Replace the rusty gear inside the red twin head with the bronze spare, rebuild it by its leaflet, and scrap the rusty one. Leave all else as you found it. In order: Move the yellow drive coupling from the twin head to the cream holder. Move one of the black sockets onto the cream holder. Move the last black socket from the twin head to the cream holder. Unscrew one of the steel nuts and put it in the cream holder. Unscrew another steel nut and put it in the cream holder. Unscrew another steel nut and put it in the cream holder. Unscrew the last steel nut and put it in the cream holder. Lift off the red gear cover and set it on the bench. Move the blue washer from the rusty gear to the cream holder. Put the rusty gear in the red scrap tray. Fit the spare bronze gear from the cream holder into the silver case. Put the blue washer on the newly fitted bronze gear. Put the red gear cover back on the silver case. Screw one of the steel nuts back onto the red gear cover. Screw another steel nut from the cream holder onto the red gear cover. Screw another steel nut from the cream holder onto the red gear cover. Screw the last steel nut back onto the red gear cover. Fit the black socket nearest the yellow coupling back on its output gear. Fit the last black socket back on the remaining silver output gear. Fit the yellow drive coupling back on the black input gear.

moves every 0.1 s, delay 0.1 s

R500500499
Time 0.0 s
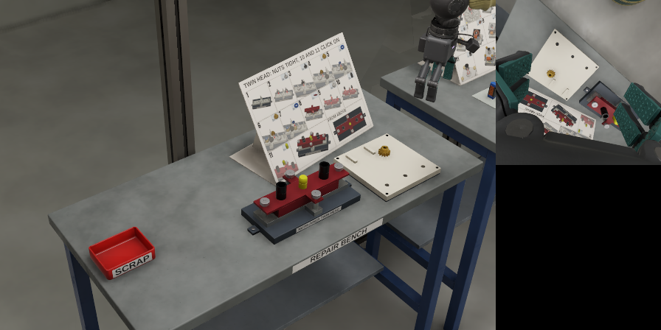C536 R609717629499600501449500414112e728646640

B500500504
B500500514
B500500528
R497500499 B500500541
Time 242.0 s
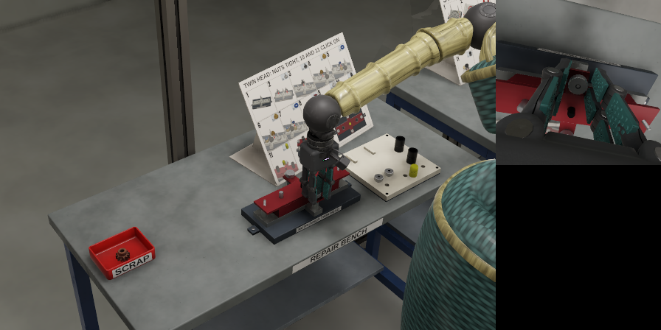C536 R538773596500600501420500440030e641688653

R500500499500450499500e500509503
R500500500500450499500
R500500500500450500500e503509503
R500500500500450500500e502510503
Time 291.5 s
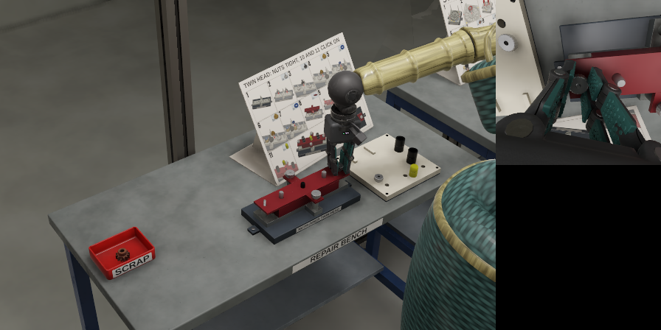C536 R555774625500600501401500483020e670694653

R500498499500545500500
R500498499500536500500
R500498499500524500500e500498500
R500498499500512500500
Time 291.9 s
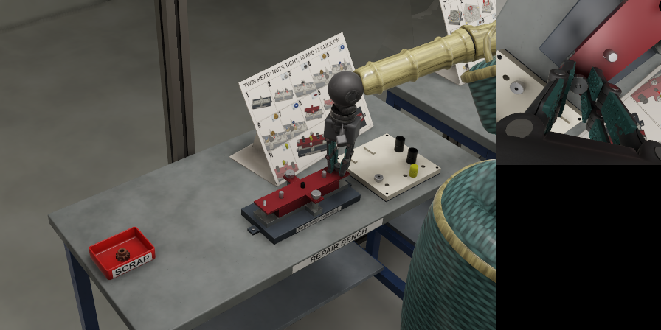C536 R555774625500600501411500546020e670692653

hold
hold
R500498499500502500518
hold
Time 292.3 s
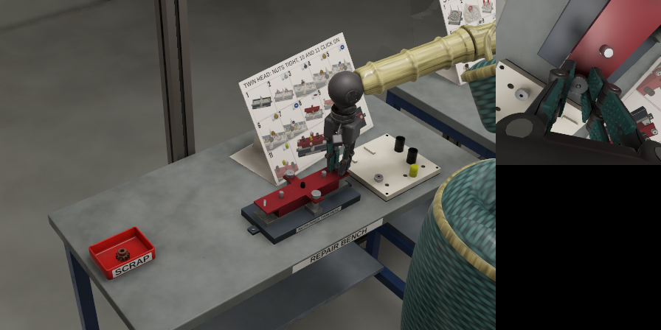C536 R555774625500600501415499553020e670692653

hold
hold
R500498499
R500491499
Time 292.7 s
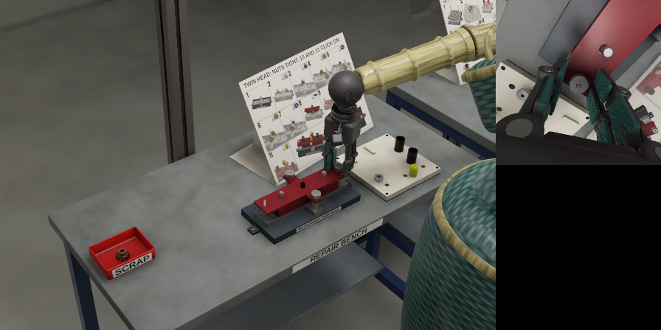C536 R555773625500600501416499554038e670692653

R500484500500496500500
R503483500500478500500e506499498
R506488500500460500500e509504499
R511492502500452500500e514507499
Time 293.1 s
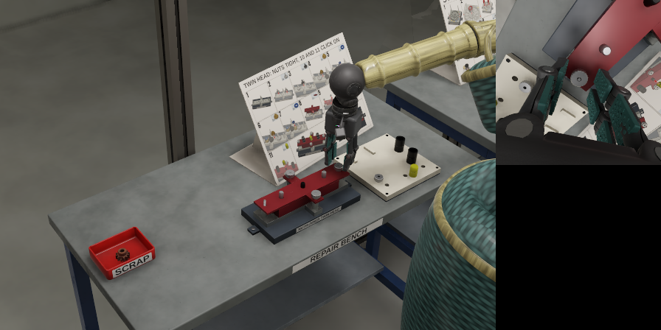C536 R556768625500600501409499542038e672691652

R517493504500451499500e520509499
R521495503500451499500e524510498
R523497503500452500500e526511496
R524498503500452500500e527512495
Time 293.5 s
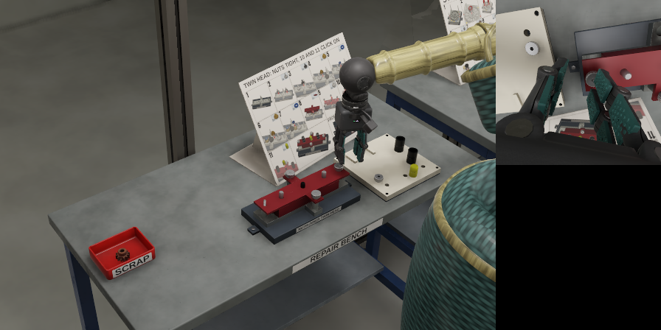C536 R562765626500600501405500470038e680694651

R525500504500453499500e526512495
R525501504500453499500e527514495
R523504504500453499500e525515495
R522507503500453499500
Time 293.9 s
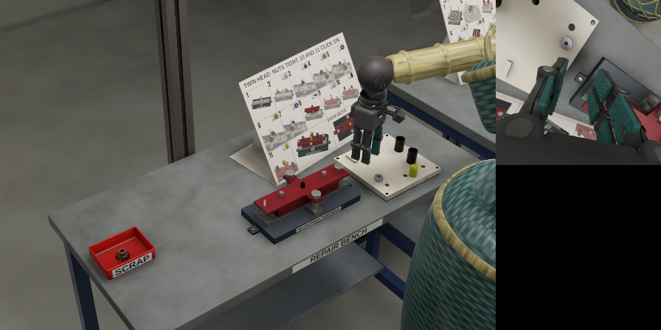C536 R573765628499600501448500414038e693700649

R518510503500453499500
R514513502500452499500
R510516501500453499500e511512498
R506515500500460500500e507513499
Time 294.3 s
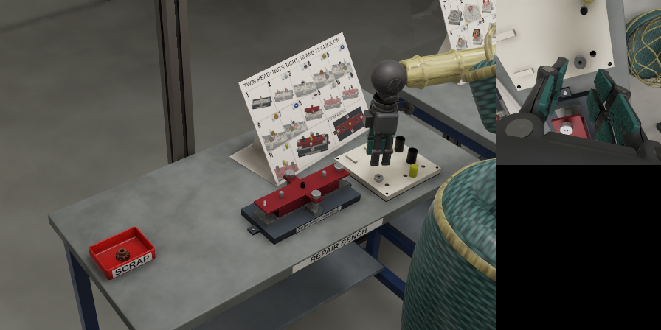C536 R582769630500600501518501402038e701705646

R503513500500469500500
R501508500500483500500
R499502500500495500500
R499499499
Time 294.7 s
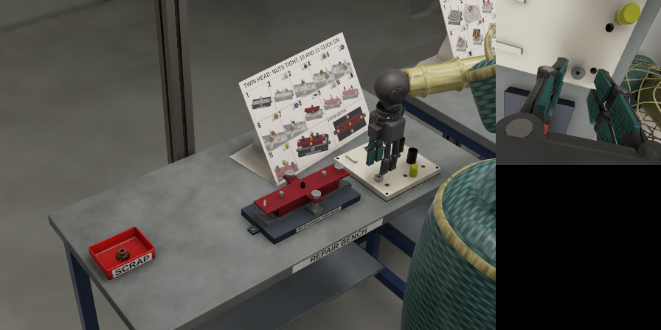C536 R583775630500600501560501420038e703709646

R499499499
R499502499
R499517500
R500531500
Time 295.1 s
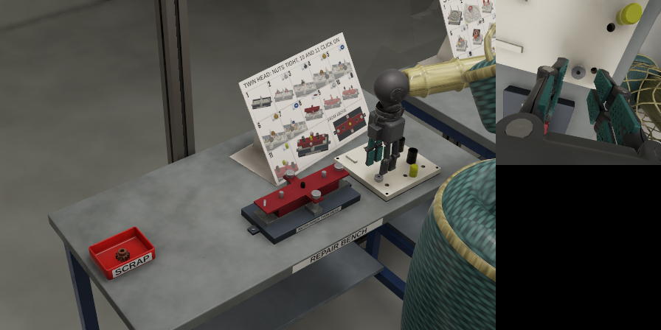C536 R583775630500600501560501420038e703709646

R500527499
R500515499
R500505499
hold
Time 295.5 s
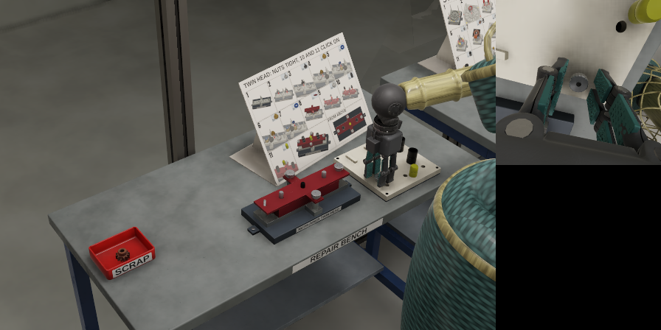C536 R583786630500600501560501420038e702711647

hold
hold
R500500500500500500462
hold
hold
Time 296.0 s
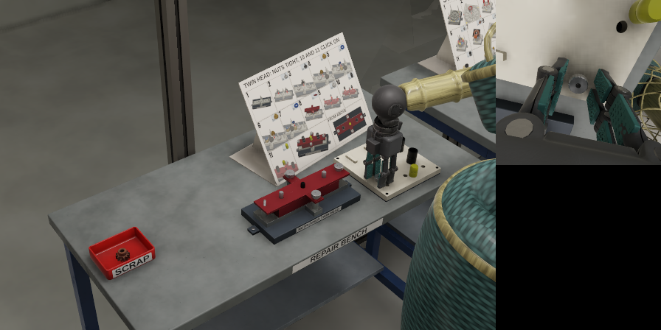C536 R583786630499600501560501420038e702711647

hold
R499500499
hold
R500494499
